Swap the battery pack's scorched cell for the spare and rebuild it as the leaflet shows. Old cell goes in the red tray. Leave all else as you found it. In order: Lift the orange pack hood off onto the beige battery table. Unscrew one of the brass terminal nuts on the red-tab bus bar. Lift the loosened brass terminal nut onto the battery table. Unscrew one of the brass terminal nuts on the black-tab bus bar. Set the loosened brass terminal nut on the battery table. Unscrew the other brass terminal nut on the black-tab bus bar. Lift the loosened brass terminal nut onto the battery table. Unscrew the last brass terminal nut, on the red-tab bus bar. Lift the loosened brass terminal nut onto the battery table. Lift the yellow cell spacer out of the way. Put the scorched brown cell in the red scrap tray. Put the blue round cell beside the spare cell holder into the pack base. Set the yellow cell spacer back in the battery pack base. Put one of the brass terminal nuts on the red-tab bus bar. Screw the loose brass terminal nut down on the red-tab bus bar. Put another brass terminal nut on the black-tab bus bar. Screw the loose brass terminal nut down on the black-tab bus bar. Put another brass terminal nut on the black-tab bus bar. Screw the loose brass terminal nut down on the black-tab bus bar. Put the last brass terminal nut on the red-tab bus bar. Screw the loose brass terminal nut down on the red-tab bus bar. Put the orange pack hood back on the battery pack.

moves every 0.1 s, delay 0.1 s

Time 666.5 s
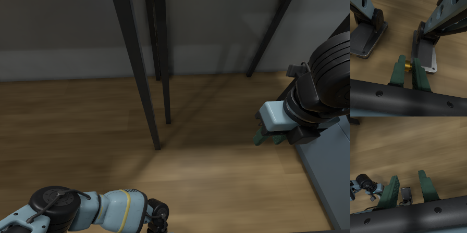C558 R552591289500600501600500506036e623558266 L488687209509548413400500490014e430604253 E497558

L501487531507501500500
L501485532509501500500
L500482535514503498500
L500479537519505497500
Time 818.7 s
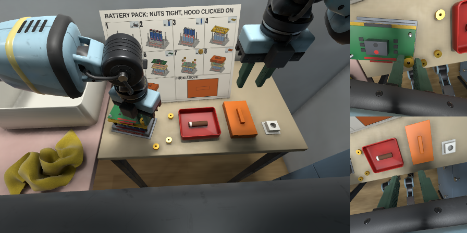C558 R543574318500600500600500505035e613537290 L476606312500600500588500452018e401538294 E497558

L500500500500557501500
L500500500500557501500
L500500500500558501500
L500500500500557500500e500498500
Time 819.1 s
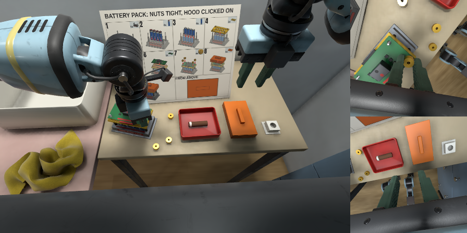C558 R543574318500600500600500505035e613537290 L476606312500600500521500402018e402538294 E497558

L500500500500557500500
L500500500500557501500
L500500500500557501500
L500500500500557501500e500498500
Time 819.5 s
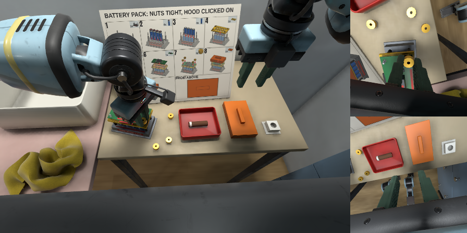C558 R543573318500600500600500505035e613537290 L476605312500600500439500421018e401537294 E497558

L500500500500557501500
L500500500500557501500
L500500500500558501500
L500500500500557501500e500497500
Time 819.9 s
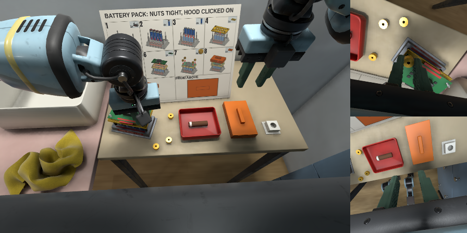C558 R543574318500600500600500505035e613537290 L476606312500600500400500494018e401537294 E497558

L500500500500557501500
L500500500500557501500
L500500500500553501500
L500500500500534501500
